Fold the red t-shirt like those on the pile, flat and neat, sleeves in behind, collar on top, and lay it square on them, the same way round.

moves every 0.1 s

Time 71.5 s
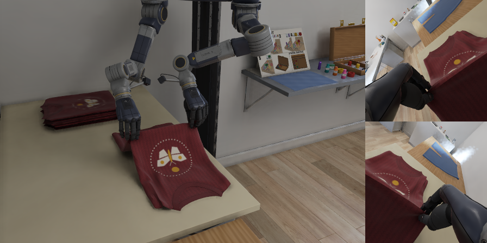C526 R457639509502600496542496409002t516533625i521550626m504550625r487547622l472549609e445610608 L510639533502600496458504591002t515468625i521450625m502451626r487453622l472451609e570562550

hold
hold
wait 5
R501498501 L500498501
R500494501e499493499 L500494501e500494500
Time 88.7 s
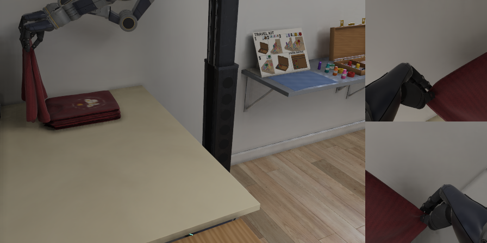C526 R321578632460590482418456462002t512534625i521550626m504552626r487548622l472549609e433567678 L346578580461590482582543538001t520467625i521449626m502452626r487453622l472451609e452517559

R520513508 L520513508
R520513508 L520513508
R520513508500500499500 L520513508
R521513508 L521513508e501502498
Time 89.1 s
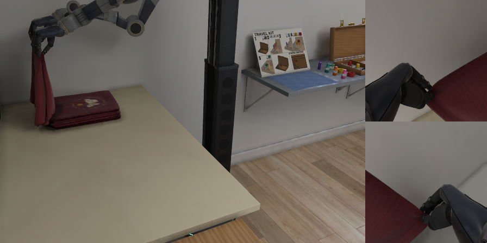C526 R330585636461590482418457462002t512534625i521550626m504552626r487548622l472549609e441574680 L354584583461590482582543538001t520467625i521449626m502452626r487453622l472451609e453520556

R521512509 L521513509500500499500e501502499
R520513509501500500500 L520513508
R520513508 L520514508
R519513508 L520513508
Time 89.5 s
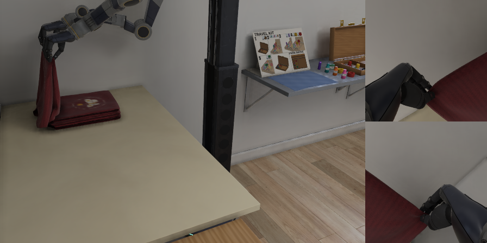C526 R338591640461590483418457462002t512534625i521550626m504552626r487548622l472549609e450579682 L362591588461590482582543538001t520467625i521449626m502452626r487453622l472451609e454522555

R519513508 L519513507
R518514507500500499500 L518514507e500506502
R517514507 L518514508501500499500
R517513507 L517513507
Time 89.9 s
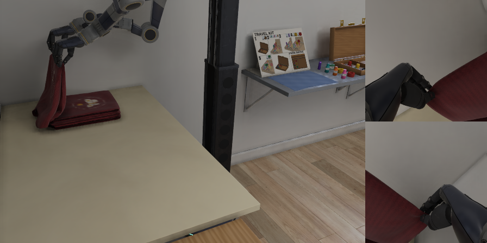C526 R346597643462591483418458462002t512534625i521550626m504552626r487548622l472549609e459583683 L370597591462591483582542538001t520467625i521449626m502452626r487453622l472451609e455525555

R516512507 L516512506
R515512506 L515512506
R514512505 L514512506
R513511505 L513511505
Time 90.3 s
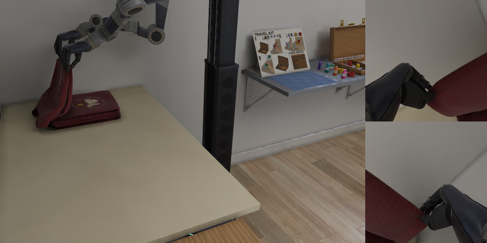C526 R352603646462591483418458462002t512534625i521550626m504552626r487548622l472549609e466585684 L376603594462591483582542538001t520467625i521449626m502452626r487453622l472451609e455529555

R511509505 L512510505e500506503
R510508504 L511509504e499503504
R509507504 L509507503
R506504502 L505504502
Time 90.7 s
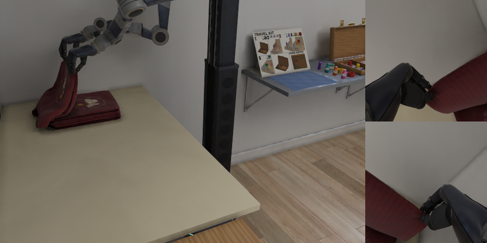C526 R356607648462591483417458462002t512534625i521550626m504552626r487548622l472549609e471586684 L381607596462591483583542538001t520467625i521449626m502452626r487453622l472451609e455531556

L503501500
hold
hold
R502499500
hold
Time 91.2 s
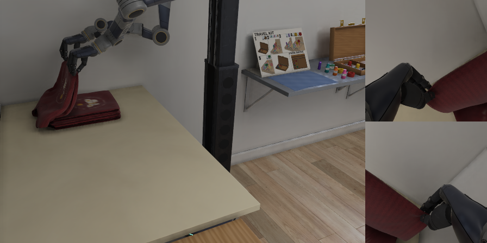C526 R357608648462591483417458462002t512534625i521550626m504552626r487548622l472549609e472586684 L381608596462591483583541538001t520467625i521449626m502452626r487453622l472451609e455531556

L501499500
L500499500
hold
hold
hold
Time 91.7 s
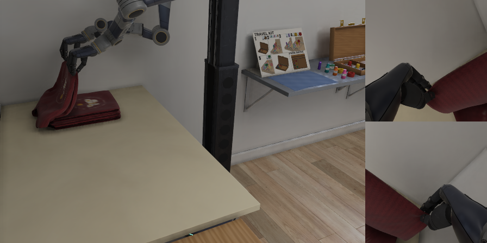C526 R357608648462591483417458462002t512534625i521550626m504552626r487548622l472549609e472586684 L381608596462591483583541538001t520467625i521449626m502452626r487453622l472451609e455531557

R505501501 L505501501
R508503503 L509503503
R511504505 L511504504
R512504505 L512504505
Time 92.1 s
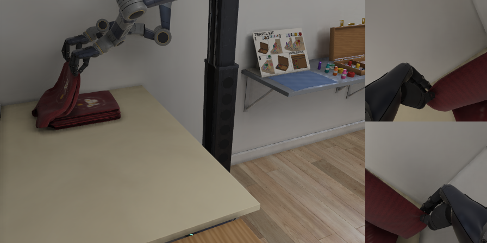C526 R359609649462591483418458462002t512534625i521550626m504552626r487548622l472549609e475587684 L383609597462591483583542538001t520467625i521449626m502452626r487453622l472451609e456532557

R512506505 L513506505
R512506505 L513507505
R513507505 L513507505e500504503
R514508506 L514508506e499504505
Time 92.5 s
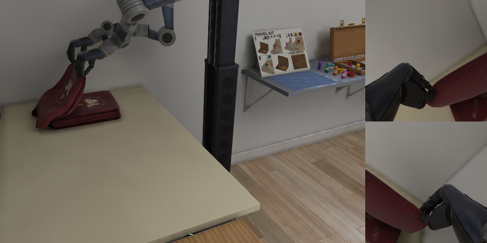C526 R364612652462591483418458462002t512534625i521550626m504552626r487548622l472549609e481587683 L388612599462591483583542538001t520467625i521449626m502452626r487453622l472451609e456535557

R515508506 L515509506
R515509507 L515509506
R515510506 L515509506
R515510506 L515511506
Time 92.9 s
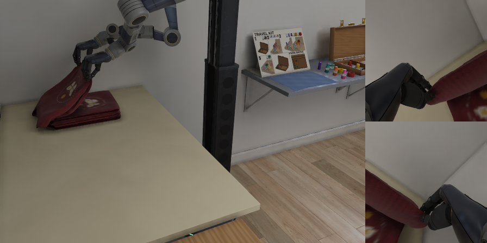C526 R371617655462591483418458462002t512534625i521550626m504552626r487548622l472549609e488587682 L394616602462591483583541538001t520467625i521449626m502452626r487453622l472451609e457538559

R515511506 L515512506
R515513506 L515513506e501508507
R514514506 L515513506
R514514507 L515514506
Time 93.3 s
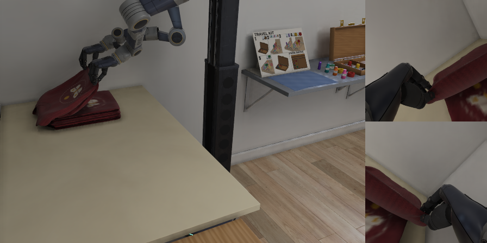C526 R377623657462591483417458462002t512534625i521550626m504552626r487548622l472549609e494587681 L401622605462591483583542538001t520467625i521449626m502452626r487453622l472451609e458542562

R515514506 L514514506
R514514506 L514514506499500501500
R513515506 L513514505
R513515505 L513515505e503509508
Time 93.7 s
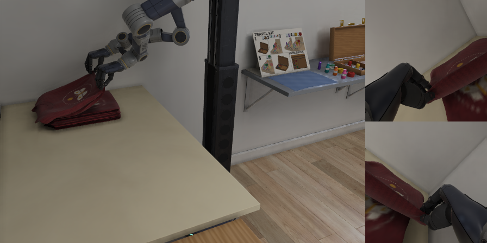C526 R382629660462591483417458462002t512534625i521550626m504552626r487548622l472549609e499586680 L406629608461591482582542538001t520467625i521449626m502452626r487453622l472451609e459548565

R512514505 L513515505e503509509
R512515505 L511515505e504510508
R511515504 L511515504e504510507
R510515504 L510514504e504509507
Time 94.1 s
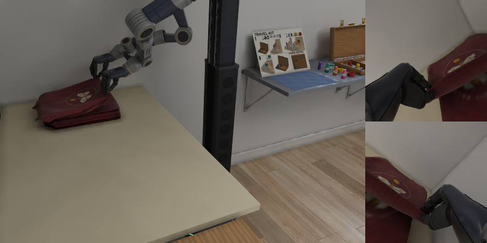C526 R387636662462591483417458462002t512534625i521550626m504552626r487548622l472549609e502585679 L411636610462591482582542538001t520467625i521449626m502452626r487453622l472451609e461553569

R510514504 L510514504e505509507
R510513503 L510513504e505509507
R509512503 L509512503e505508507
R508512504 L508512503
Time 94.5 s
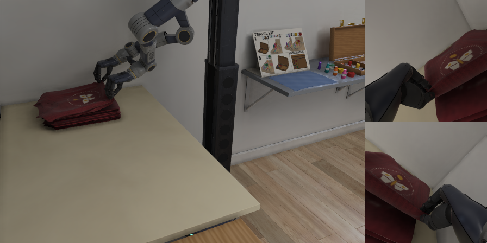C526 R391643664462591483417458462002t512534625i521550626m504552626r487548622l472549609e504584679 L415642611462591482582542538001t520467625i521449626m502452626r487453622l472451609e463557573

R508511504 L508511503
R508510503 L508510503
R507508502 L507508503
R506507502 L506507502
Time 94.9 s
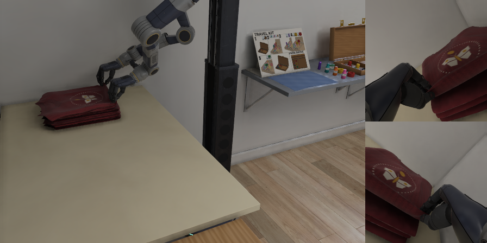C526 R394647665462591483417458462002t512534625i521550626m504552626r487548622l472549609e505584678 L417647613462591482582542538001t520467625i521449626m502452626r487453622l472451609e465560575

R504504501 L504504501
hold
hold
hold
R502500501499500501500 L502501500
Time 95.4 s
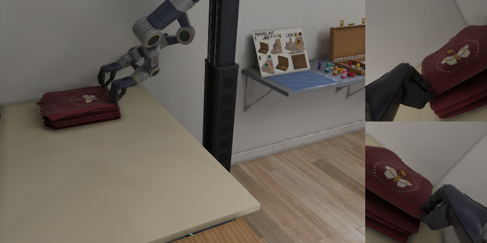C526 R394649665462591483417458462002t512534625i521550626m504552626r487548622l472549609e505584678 L418648613462591482582542538001t520467625i521449626m502452626r487453622l472451609e466561576

R503501501499500502500 L504502501500500501500e504505499
R505503501 L505502502499500502500e507508500
R505503501499500502500 L505503501499500502500e507508501
R505503502499500503500 L505504501499500503500e506506504
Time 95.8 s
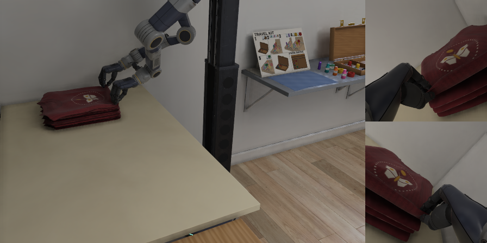C526 R395650666460590481419455463002t512534625i521550626m504552626r487548622l472549609e505584678 L419650614460590481581544538001t520467625i521449626m502452626r487453622l472451609e468564576

R505504502499500503500 L505504501499500503500e505505506
R504504502499500502500 L504503502499500502500
R503503501499500502500 L504503501499500502500
R502501501
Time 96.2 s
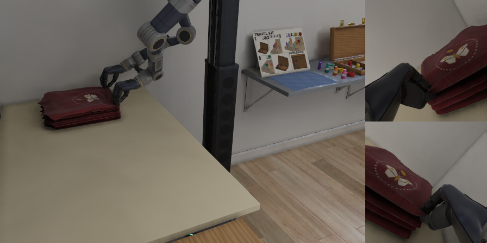C526 R396651667456588480420452463002t512534625i521550626m504552626r487548622l472549609e505584677 L421651614456588480580548537001t520467625i521449626m502452626r487453622l472451609e470566579

hold
R502501500
hold
Lt499468486
R502500500t506528489i498486494m501493496r500503500l499504501 L502500501t498473489i498515493m502505496r500496501l499497501
R503499501t504506497i500508501m500510499r499517502l497516503 Lt496494498i500496500m501489500r499483502l497486502
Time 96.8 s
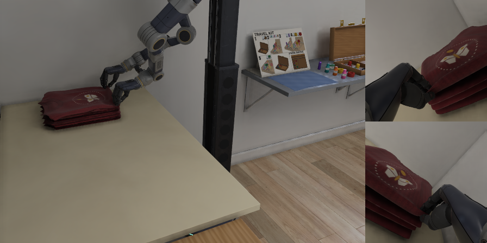C526 R397651667456587480421451463003t512534625i521550626m504552626r487548622l472550609e505584677 L421651614456587480579548537002t520467625i521449626m502451626r487452622l472450610e470566579

R503499501t503485500i500526501m500524500r498531501l499529501 L503499501t495515500i500475501m500472501r498466502l498473501
Rt502475500i500529499m500528500r499529499l501529499 Lt496523500i499473500m500472501r499467500l501472499
R502498500t501474500i500525498m500520499r502517498 L502498500t497525500i499479499m502481499r501481498
R502498500t500488500i500511499m500510499r502508498l502509498 L502498500t499512499i500488498m502489498r502495497l502489498
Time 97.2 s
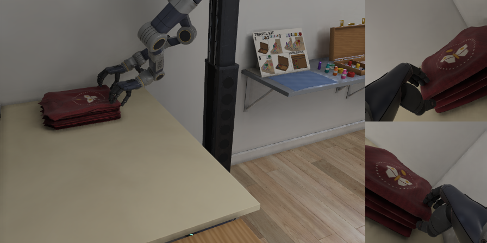C526 R398651667456588480420452464052t515513624i521580626m504580626r486580622l471582610e506584677 L422651615456588480580548537049t515486625i521422626m503422627r486417623l471420610e470566579

R503498500 L502498500t500503500i500495499m501495499l501495499
Rm500501500 L502499500
R502498500t500501500 L503499500l501499500
R502498501 L503499501
